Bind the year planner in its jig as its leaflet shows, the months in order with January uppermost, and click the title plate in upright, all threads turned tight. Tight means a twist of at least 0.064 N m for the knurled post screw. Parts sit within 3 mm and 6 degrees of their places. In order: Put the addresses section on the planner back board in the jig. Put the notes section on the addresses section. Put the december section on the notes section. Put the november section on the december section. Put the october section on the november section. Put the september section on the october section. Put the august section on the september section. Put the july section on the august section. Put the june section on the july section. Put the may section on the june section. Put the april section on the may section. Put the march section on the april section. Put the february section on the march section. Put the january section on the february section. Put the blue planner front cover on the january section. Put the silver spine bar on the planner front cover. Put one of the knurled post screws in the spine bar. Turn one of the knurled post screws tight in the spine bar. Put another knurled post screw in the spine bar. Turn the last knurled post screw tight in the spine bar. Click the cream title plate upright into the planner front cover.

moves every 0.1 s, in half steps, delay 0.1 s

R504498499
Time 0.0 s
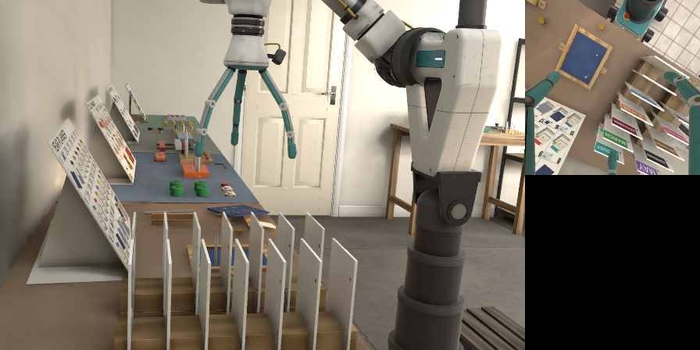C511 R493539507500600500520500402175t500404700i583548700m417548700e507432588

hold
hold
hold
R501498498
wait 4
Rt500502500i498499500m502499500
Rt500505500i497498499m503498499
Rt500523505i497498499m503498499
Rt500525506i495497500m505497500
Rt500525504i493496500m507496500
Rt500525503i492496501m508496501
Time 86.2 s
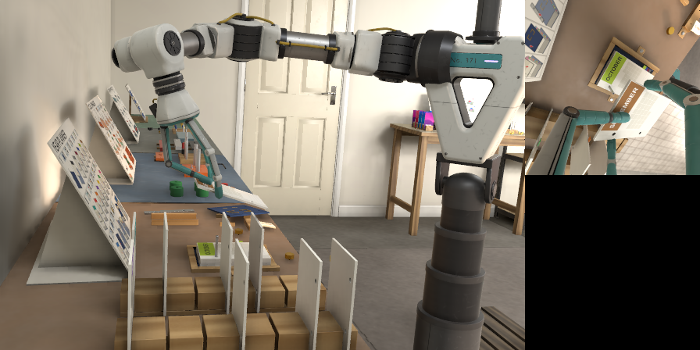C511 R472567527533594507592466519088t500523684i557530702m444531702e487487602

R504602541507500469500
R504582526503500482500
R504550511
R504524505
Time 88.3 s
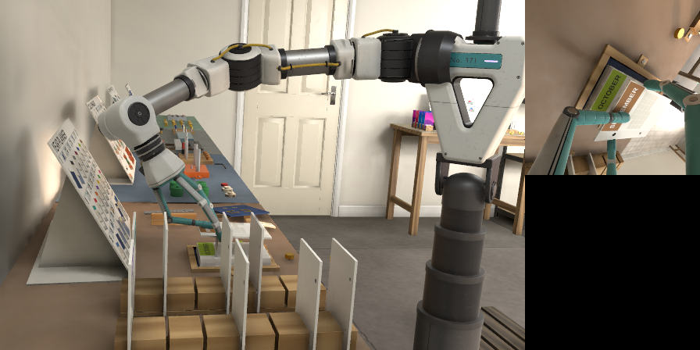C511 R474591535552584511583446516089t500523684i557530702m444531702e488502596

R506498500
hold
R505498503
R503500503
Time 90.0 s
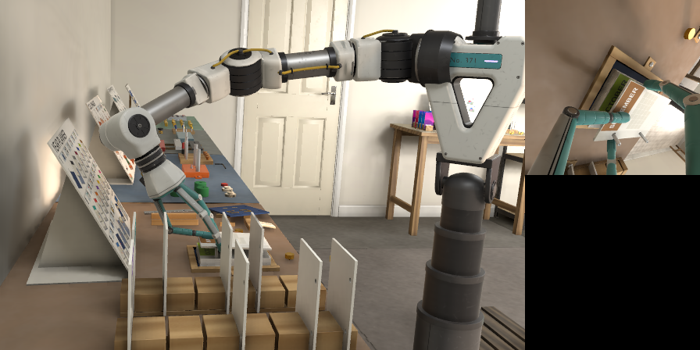C511 R474597535552584511583446516088t500523684i557529702m444530702e488505595

R502518501
R504518501
R504512501
hold
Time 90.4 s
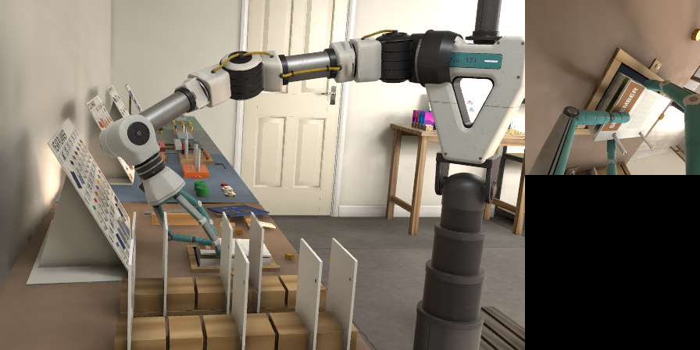C511 R474601535552584511583446516088t500523684i557529702m444530702e489507593

hold
hold
Ri507504499m493504499
Ri511506498m489506498
hold
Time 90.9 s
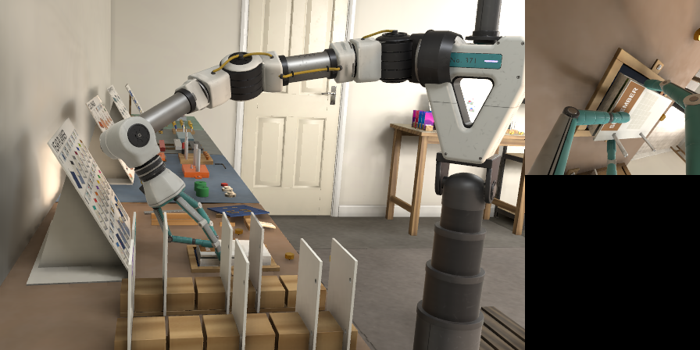C511 R474602535552584511583446516092t500523684i560531702m441532701e489508593

Ri508506499m492505499
Ri503504500m496504500
Ri500503500m499503500
hold
hold
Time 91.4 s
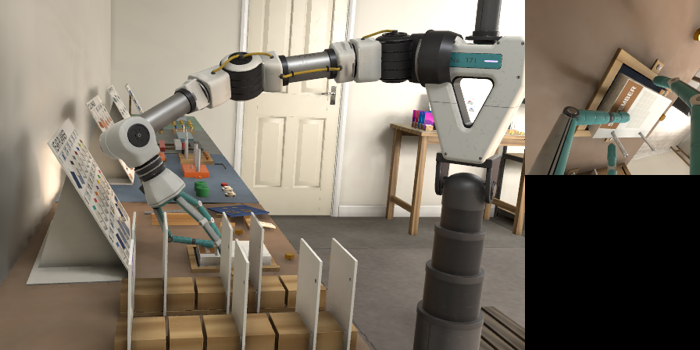C511 R474601535552584511583446516108t500523684i568539700m431539700e489508593

hold
R502456501e497476503
R502416499499500502500
R498382488498500513500i500501499
R494376475495500525500
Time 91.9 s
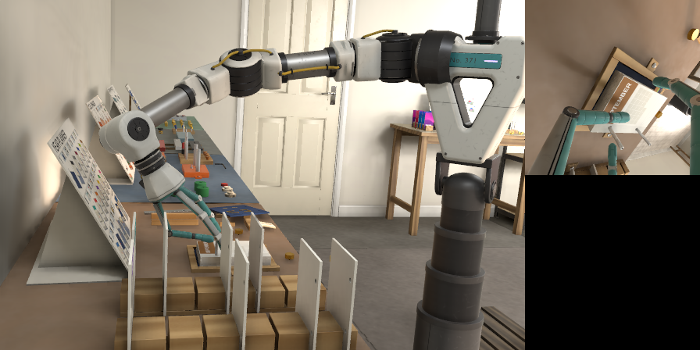C511 R474596535552585511583447516107t500523684i568539700m432539700e488504595

R486386462492500536500
R484400455492500542500
R483412453491500545500
R483418451491500545500
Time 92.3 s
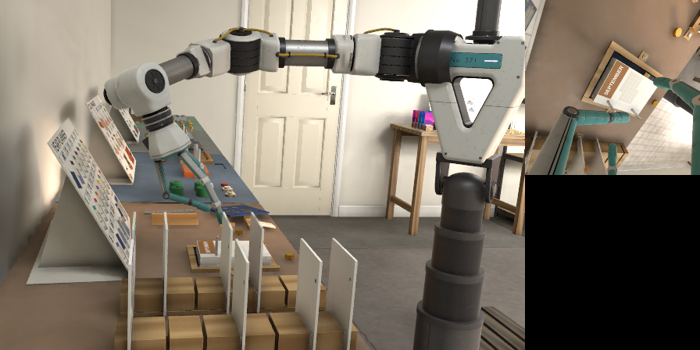C511 R471578529536593508591463518108t500523684i568540699m432539700e487492601

R483422451489500545500
R485424450489498547500
R488430447489498547500
R490436447491500547500
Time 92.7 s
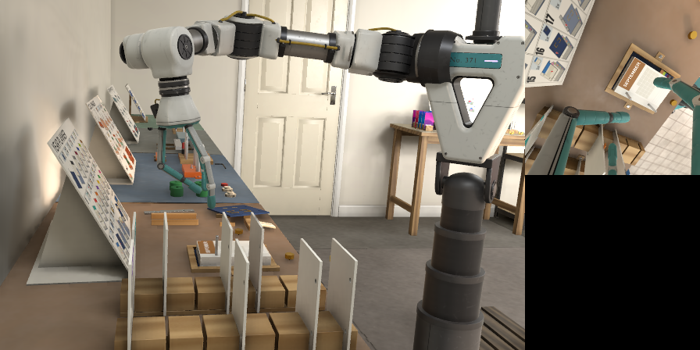C511 R466566521511599502597489520108t500523684i568540699m432539700e487483603

R489446445491500547500
R491454442489500547500e508460477
R492464440489500547500
R493470437489500547500
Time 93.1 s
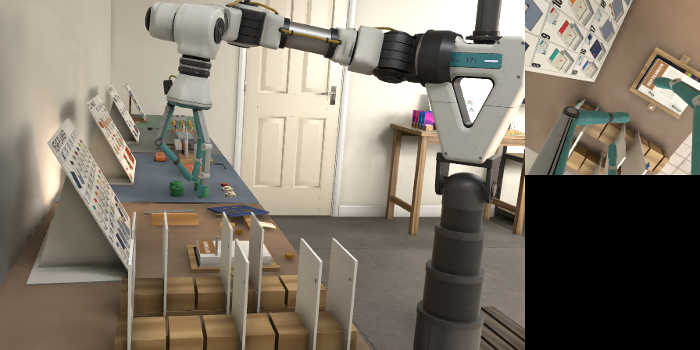C511 R461557511484599497597516520108t500523684i568540699m432539700e488476601

R495480437489500547500
R495488435489498547500
R496492432489498547500
R498496432489500547500
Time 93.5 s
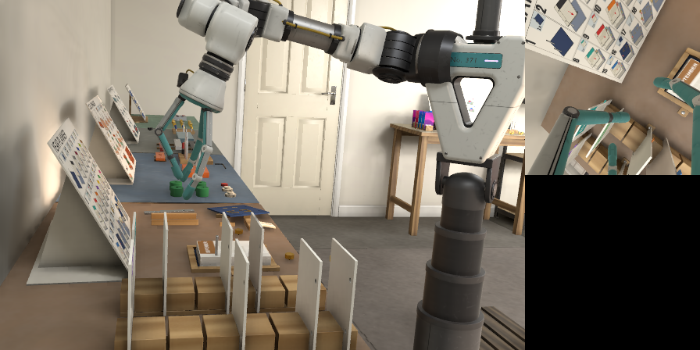C511 R458553500458591492589542518108t500523684i568540699m432539700e490471594

R497500430489500547500
R497502430489500547500
R497502430489498547500
R500504431489498547500
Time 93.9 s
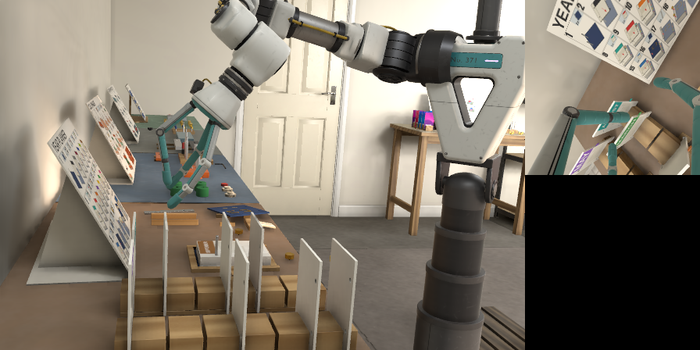C511 R455552488436576487574565515108t500523684i568540699m432539700e493469582

R500506431489500547500e534512408
R499506435491500545500
R500504452494500533500
hold
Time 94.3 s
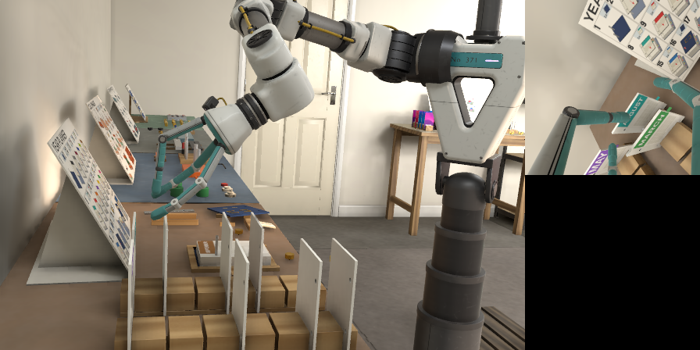C511 R453552476419556483555583511108t500523684i568540699m432539700e498471567

hold
R502496501
hold
hold
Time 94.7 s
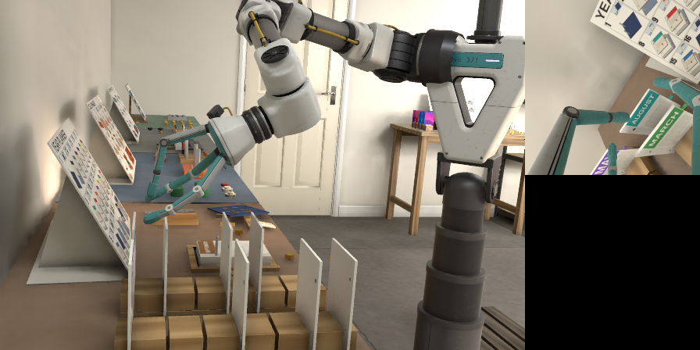C511 R452552473414549483548587510108t500523684i568540699m432539700e500472562

R500526500
R496554499
R491576499
R488580495
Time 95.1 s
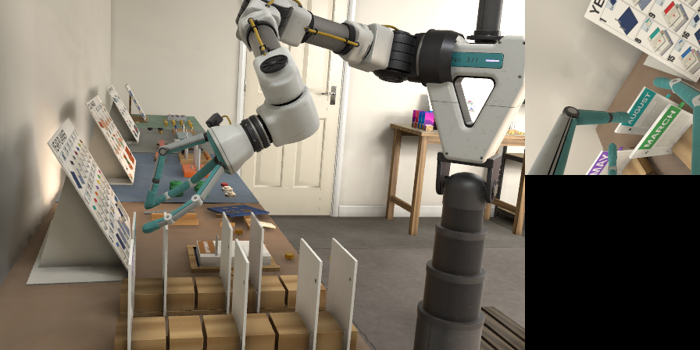C511 R452557473414549483548587510108t500523684i568540699m432539700e500474561

R482564495
R477546494498498501500
R480524498
hold
